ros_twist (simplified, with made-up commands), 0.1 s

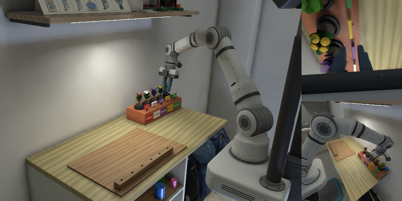R 632 -213 155, 1 18 -98, -100 4 0, 22. Base. Camera -215 1119 665, 55 -76 -35, -80 -59 3

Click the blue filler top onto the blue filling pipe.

twist: {linear: {x: -0.003, y: -0.054, z: -0.061}, angular: {x: -0.03, y: -0.01, z: 0.01}}
gripper: {position: 0.024}
cmd_vel: {linear: {x: 0.000, y: 0.000}, angular: {z: 0.00}}
